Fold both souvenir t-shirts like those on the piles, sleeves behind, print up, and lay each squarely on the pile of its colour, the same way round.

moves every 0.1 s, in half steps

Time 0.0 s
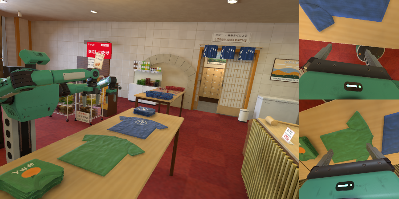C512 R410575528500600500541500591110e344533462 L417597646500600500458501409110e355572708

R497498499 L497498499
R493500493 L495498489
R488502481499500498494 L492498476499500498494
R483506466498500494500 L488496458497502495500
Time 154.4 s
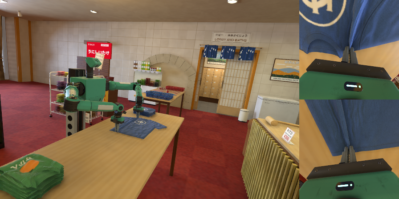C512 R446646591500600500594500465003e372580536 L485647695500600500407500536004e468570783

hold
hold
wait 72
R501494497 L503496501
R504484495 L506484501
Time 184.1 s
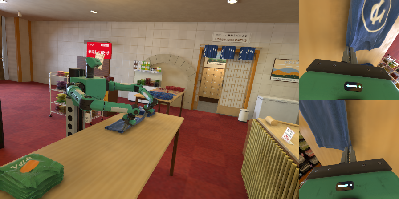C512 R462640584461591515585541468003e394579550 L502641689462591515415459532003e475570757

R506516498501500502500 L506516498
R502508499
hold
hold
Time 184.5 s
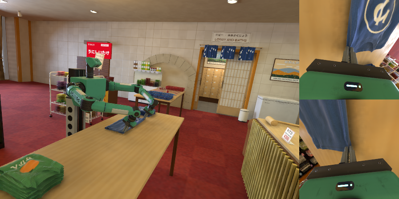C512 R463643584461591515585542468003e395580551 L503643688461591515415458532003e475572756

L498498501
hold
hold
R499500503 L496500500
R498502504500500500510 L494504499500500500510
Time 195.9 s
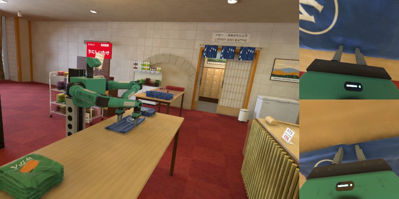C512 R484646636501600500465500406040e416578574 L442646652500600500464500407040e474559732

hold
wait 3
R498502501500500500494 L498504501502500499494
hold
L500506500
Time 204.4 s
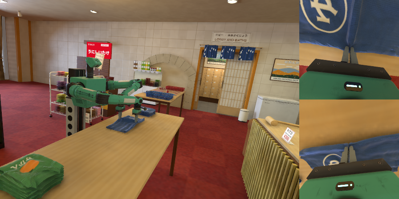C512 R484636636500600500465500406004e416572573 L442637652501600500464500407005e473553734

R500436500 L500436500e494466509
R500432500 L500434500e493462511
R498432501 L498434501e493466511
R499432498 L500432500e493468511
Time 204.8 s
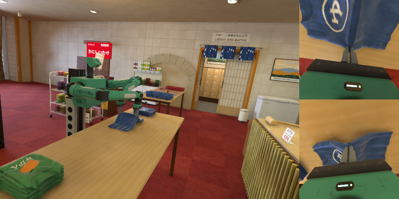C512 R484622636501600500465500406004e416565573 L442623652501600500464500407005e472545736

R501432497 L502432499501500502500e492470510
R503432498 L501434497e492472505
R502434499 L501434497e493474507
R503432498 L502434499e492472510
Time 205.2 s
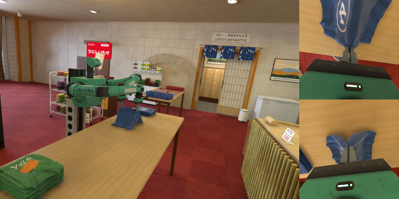C512 R485607635500600500465500406004e415557574 L443609652500600500464500407005e470538738

R503434498500502500500 L504434500
R504432495500504500500 L507432500500504500500
R505430492500508500500 L510430501500508500500
R507432489500510500500 L512434504500510500500
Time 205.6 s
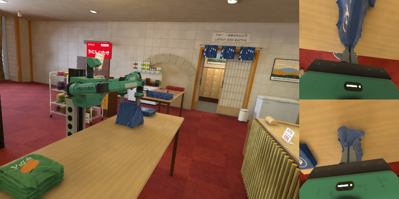C512 R486593634500600500462501408004e415550576 L445594652500600500462500408005e468533740

R508438486500512500500 L515438505500512500500
R507446484500514500500 L517446504500514500500e494484509
R507454481500516500500 L518454503500514500500e494486506
R508462479500518500500 L521464503502516499500
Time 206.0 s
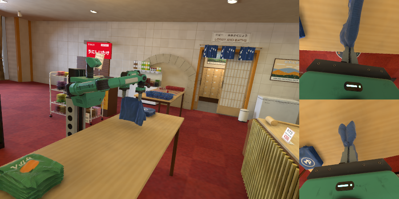C512 R488581631500600501452501412004e414544577 L449582653500600500453500412004e466529743

R508470476497520499500 L525470503500520500500
R511474472497524499500 L533472503500526500500
R511474469500528500500 L538474504500530500500
R509476466500532500500 L544478506499532498500
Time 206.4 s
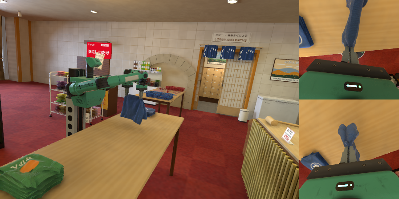C512 R491575625500600500438500422004e413541578 L456576653500600500437500422004e467530744

R507478462500536500500 L547480503499536498500
R505480464499538498500 L550480501502538499500
R505482464499538498500 L552482500502538499500
R504486465500538500500 L551486499500538500500e504510495
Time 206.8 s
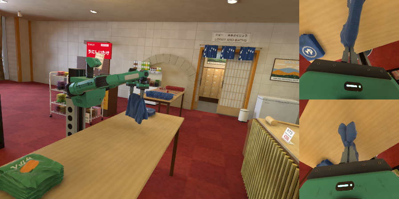C512 R493571617500600500419500442004e412539577 L467572654500600500419500442004e468533744

R501488468500538500500 L551490499500538500500
R500492474500536500500 L551492499499536498500
R498494478500534500500 L547494496499534498500
R496496479500532500500 L547496496500534500500
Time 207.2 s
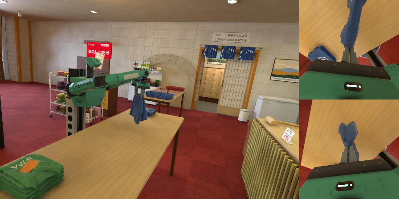C512 R494570611500600500406500466004e411538575 L479571653500600500406500466004e469535743

R497496481500532500500 L546498495502532499500
R497496483500532500500 L545498493501532497500
R496496486500532500500 L544496491499532498500
R494496487499532498500 L544496491500532500500e499506477
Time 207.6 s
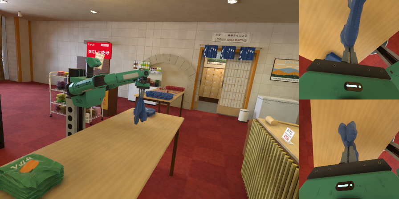C512 R493569607500600500401500490004e409538574 L489571652500600500401500489004e470537739

R494498490500532500500 L544498491500532500500e499504472
R493498493500530500500 L543498489499532498500e501506471
R493498493500530500500 L544498487499532498500
R494498494500530500500 L542498488500530500500
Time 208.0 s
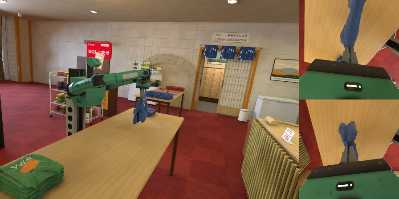C512 R493569605500600500401500513004e408537572 L499571649500600500401500513004e470538734

R495498496500528500500 L535498488500528500500
R494498499500522500500 L529498489499524498500
R494498502500518500500 L524498492499520498500
R494496502500514500500 L517498494499514498500
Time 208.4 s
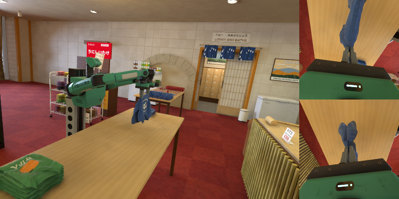C512 R492570604500600500405500531004e407537571 L507571647500600500405500531004e469539728

R497496502500510500500 L511498495499510498500
R498498501500506500500
L500498500500502500500
hold
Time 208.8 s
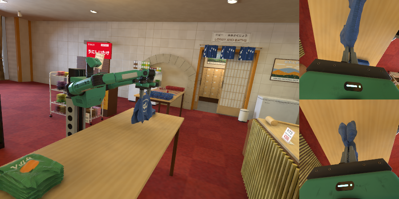C512 R492569604500600500406500535004e407537571 L509571646500600500406500535004e469540727

R497498502
hold
hold
L497496502
R497498502 L495496503
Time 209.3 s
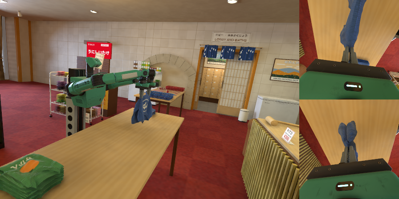C512 R492569604500600500406500535004e407537571 L508570646500600500406500535004e469540727

hold
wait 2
L498498501
hold
hold
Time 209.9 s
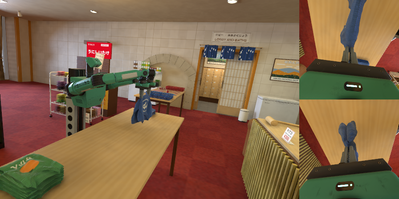C512 R492569604500600500406500535004e407537571 L508570646500600500406500535004e469540727

hold
hold
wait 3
R505500497 L506500498
R516506492 L517506494
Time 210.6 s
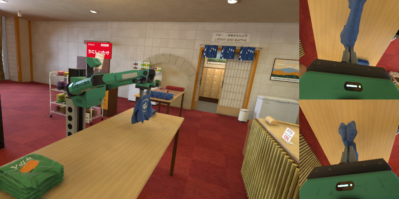C512 R492569604500600500406500535004e407537571 L509570646500600500406500535004e469540726

R530514488 L530514488
R538520485 L538520485
R539526487 L540526484
R536532486 L536532486
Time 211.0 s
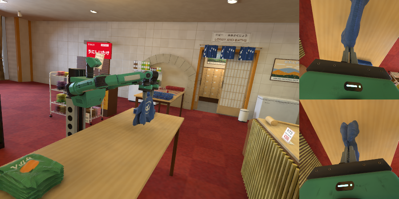C512 R500574601500600501406500535004e412540577 L517575643500600500406500535004e468542719

R527538490 L527538490
R517546494 L517544494e498522478
R510550496 L511552498e503524489
R503554498 L504554500
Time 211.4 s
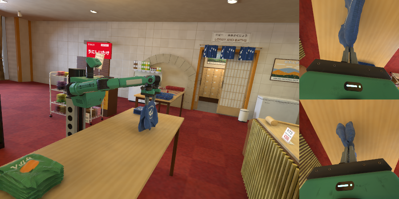C512 R505584599500600501406500535004e415545579 L522585641500600500406500535004e468547715

R494544502499500498500 L493546504499502498500
R481534507498500497500 L480532510
R460522516 L463520516498500497500
R445518521498500497500 L445518521497500495500
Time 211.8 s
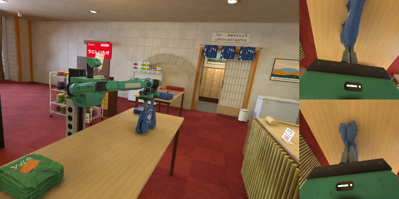C512 R502593600502600499406502535004e412548573 L519593642502600500406502535004e471551722

R438516525498500494500 L438518525497500495500e514506560
R436518526 L436518526500500496500e508502554
R443520522500500496500 L441520523
R448524519 L449524520499500498500
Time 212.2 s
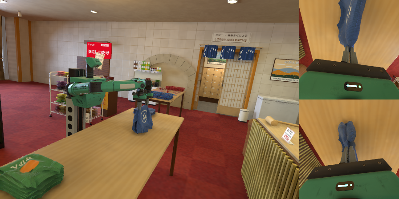C512 R489597605506600498407506535004e404549562 L505598647506600499407506535004e473552736

R451528519499500498500 L453528520498500497500
R452530518499500498500 L453530520
R452530518499500498500e484506482 L452530518499502498500
R452530518499500498500 L454530517
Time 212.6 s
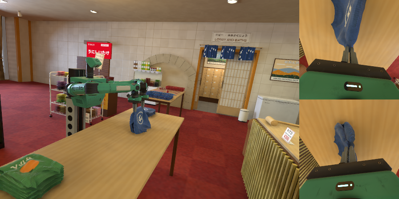C512 R479604609508600497407508535004e399551556 L496605651508600497407508535004e474555743

R455532519 L455532519499500498500
R455532519499500498500 L455534519499500498500e502512518
R456534516 L455534519498500497500
R454534517500500496500 L457532518
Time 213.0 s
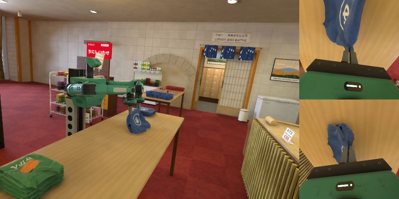C512 R469611612509600496407510535004e395553552 L486612655510599496407510535004e475557749

R457534518500500496500 L457532518498502497500
R456534516498500497500 L459534517500502496500
R459536517498500497500 L459536517500500496500
R459536517500500496500 L459538517498500497500
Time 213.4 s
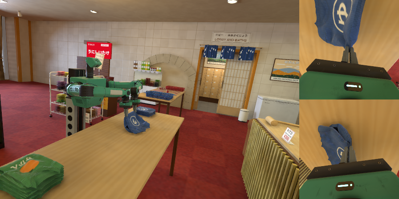C512 R460619616513599495407514535004e392556549 L477620658512599496407513535004e475561752

R459536517500500496500 L459536517498500497500
R459538517498500497500 L459538517500500496500e501512509
R462536515498500497500 L462536515498500494500
R465534515498500497500e497550492 L465532512497500495500
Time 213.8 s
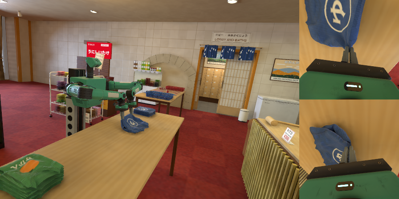C512 R452628619516599494408517535004e391560547 L469629661516599494408517535004e475564755

R465530515500498496500e491616489 L466530514498500497500e500510504
R468530513498498494500e487648494 L470528512500500496500e502516503
R470530509497500495500e482642502 L471528511498500494500
R471526511497502495500e483618511 L471528511497500495500
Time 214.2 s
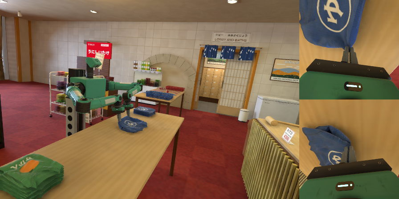C512 R446634621519598493408521534004e388586546 L462635664519598493408521534004e475567755

R470526512498500494500e480596513 L470526512497500495500
R476524510e481574512 L474524512
R483516506498500497500e488550510 L482516509500502496500
R489508505 L490508504
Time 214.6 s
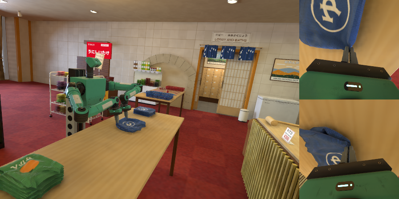C512 R441639623522597492409524534004e384603548 L457640666522597492409524534004e475570756

R495502503
hold
hold
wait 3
R501500502 L500498500
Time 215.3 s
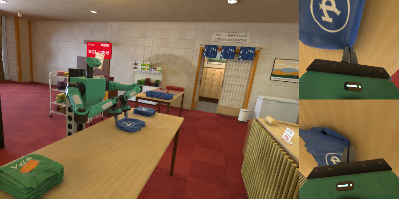C512 R440640623523597491409524534004e384603548 L457641666523597491409524534004e475570755

hold
hold
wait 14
R498498501500500500511 L498500501500500500511
hold
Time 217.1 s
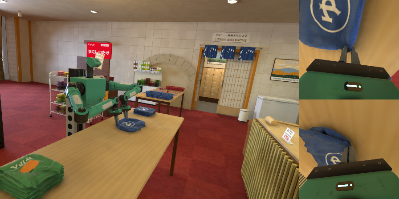C512 R440640624523597491409524534013e384603549 L457641666522597492409524534015e475570755

hold
hold
R498498501500500500513 L498498501499500498513
hold
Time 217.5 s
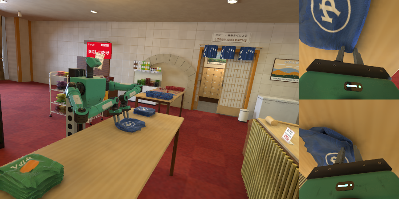C512 R440640624522597492409524534028e384603549 L457641666523597491409525534028e475570755

hold
R496494500500498500500 L498494504501502502500
R493488500501494502503 L496488505502504503500
R491480501503490508500 L494478506504510507500
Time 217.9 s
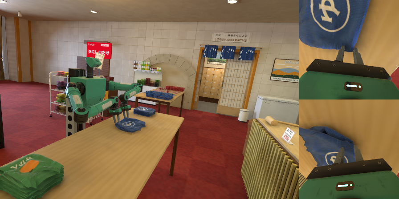C512 R440639623521597493408523531031e384603548 L457640666521597492410523537028e475569756

R490472499505486511500 L494470509505516511504
R492468498503484512500 L496468509505518511500
R494466494502480511503 L500466507506520510500
R504462491502474511500 L509462504508526509500
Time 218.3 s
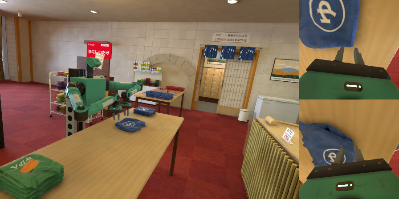C512 R439632623514599497403514518034e384599547 L457632668512599494415514550032e474566759

R514460484500468512500 L522458501508534509500
R525460480500464512500 L531458497508536509500
R533462477500462512500e513448494 L541458493507536507504
R537468477499464510500e517442497 L543466489507536507500
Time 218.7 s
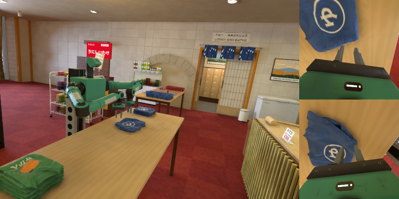C512 R445624618505600500400505491034e387591546 L465624667504600497431505572036e474562759

R540474477499464510503 L544474487507536507500
R539486480500464507500 L543484485506536506500
R538494481499466503500 L541492483504536502500
R536498482500468500500 L538498481500536500500e502500477
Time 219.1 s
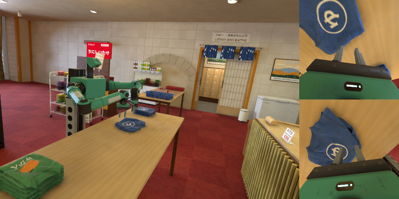C512 R453621613500600500406500466037e390585548 L474621663500600500453500588036e474561755

R536498482500468500500 L538498481500536500500
R539498483500468500500 L540498482500536500500
R540498482499468498500 L542500481500536500500
R542498481499468498500 L544498479499536498500
